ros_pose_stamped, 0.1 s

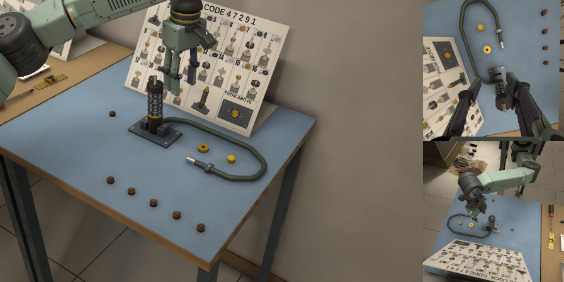R 806 -166 177, 0 0 -100, -97 23 1, 50. Base. Camera 80 -643 679, 70 37 -61, 52 -85 8
pose: {position: {x: 0.8061, y: -0.1657, z: 0.1772}, orientation: {x: 0.619, y: -0.785, z: -0.003, w: 0.000}}
gripper: {position: 0.0496}
base: {forward: 0.0000, left: 0.0000, turn_left: 0.000}

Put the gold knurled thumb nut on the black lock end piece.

pose: {position: {x: 0.8088, y: -0.1867, z: 0.1465}, orientation: {x: 0.756, y: -0.654, z: 0.001, w: -0.001}}
base: {forward: 0.0001, left: 0.0002, turn_left: 0.000}
